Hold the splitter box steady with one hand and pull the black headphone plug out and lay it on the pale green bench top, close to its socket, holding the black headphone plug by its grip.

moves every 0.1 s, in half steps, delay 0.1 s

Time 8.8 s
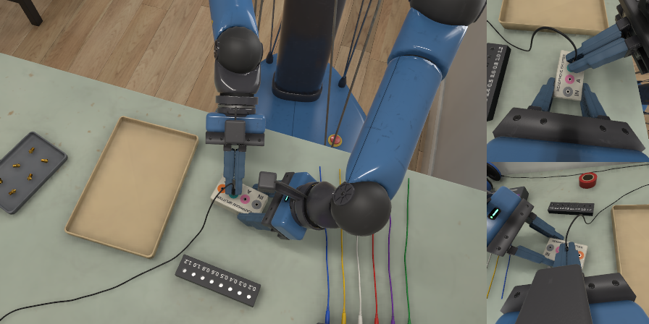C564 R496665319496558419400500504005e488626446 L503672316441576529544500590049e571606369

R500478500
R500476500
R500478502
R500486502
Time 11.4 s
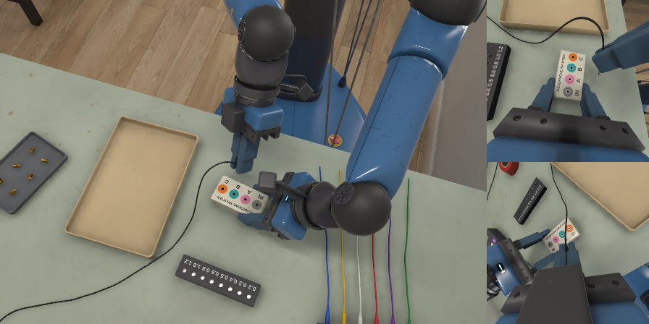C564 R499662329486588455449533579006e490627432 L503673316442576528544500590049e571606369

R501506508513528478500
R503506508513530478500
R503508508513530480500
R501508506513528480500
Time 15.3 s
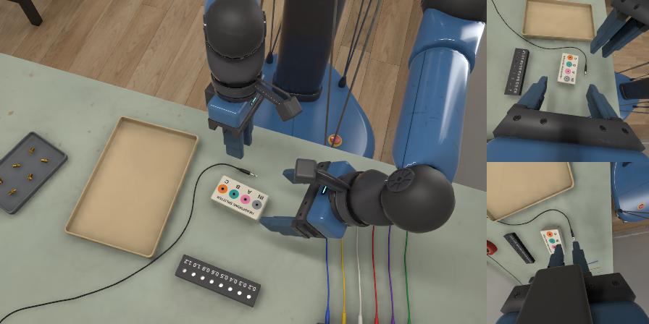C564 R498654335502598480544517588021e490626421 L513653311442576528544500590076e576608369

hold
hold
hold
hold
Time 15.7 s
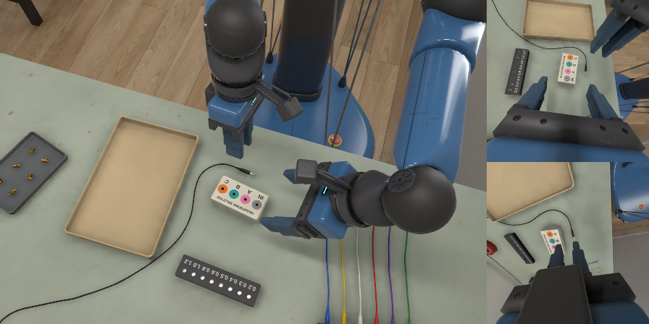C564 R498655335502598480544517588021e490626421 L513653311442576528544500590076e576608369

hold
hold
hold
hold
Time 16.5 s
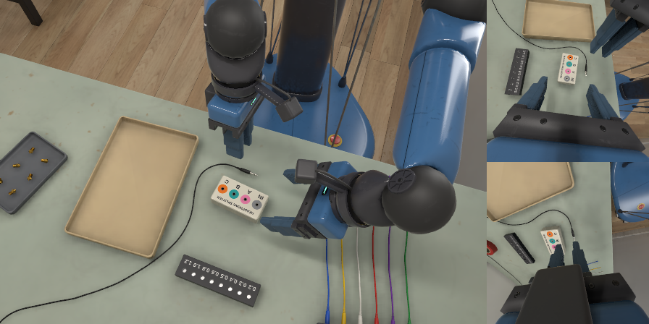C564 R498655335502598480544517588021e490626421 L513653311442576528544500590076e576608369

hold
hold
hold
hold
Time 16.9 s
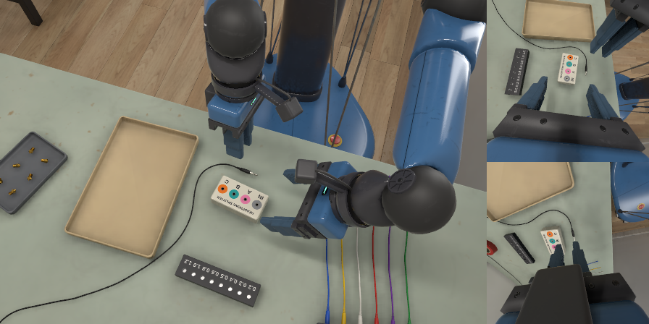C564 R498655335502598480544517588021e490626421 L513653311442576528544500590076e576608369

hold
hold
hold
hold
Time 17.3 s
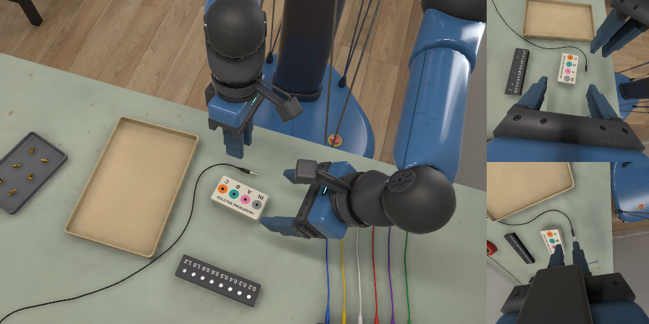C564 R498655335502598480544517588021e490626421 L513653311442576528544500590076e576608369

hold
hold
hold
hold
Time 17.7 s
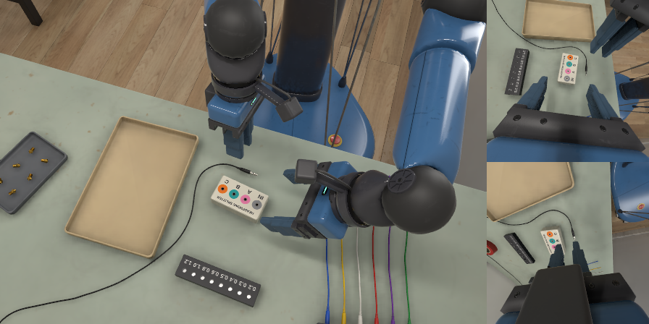C564 R498655335502598480544517588021e490626421 L513653311442576528544500590076e576608369

hold
hold
hold
hold
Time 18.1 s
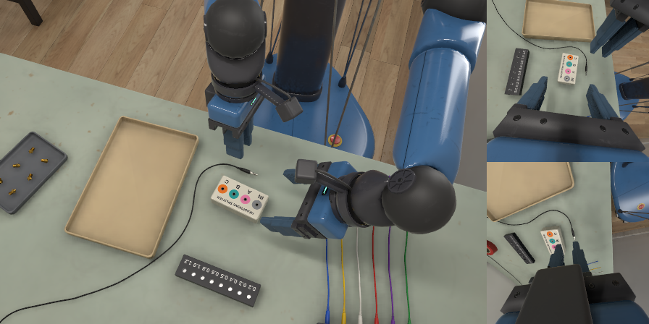C564 R498655335502598480544517588021e490626421 L513653311442576528544500590076e576608369

hold
hold
hold
hold
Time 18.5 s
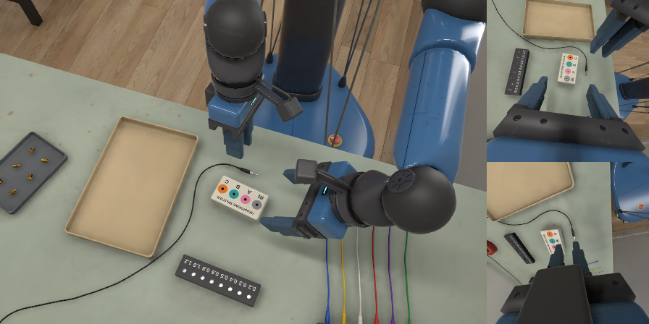C564 R498655335502598480544517588021e490626421 L513653311442576528544500590076e576608369

hold
hold
hold
hold
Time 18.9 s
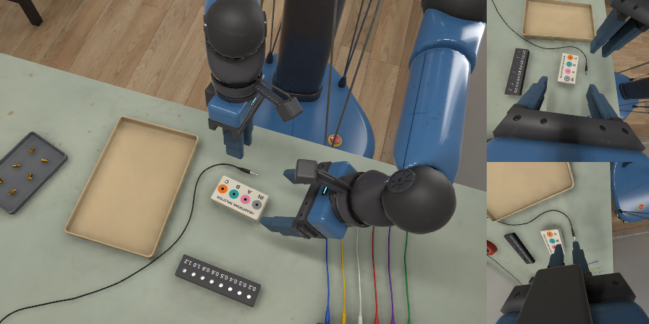C564 R498655335502598480544517588021e490626421 L513653311442576528544500590076e576608369

done
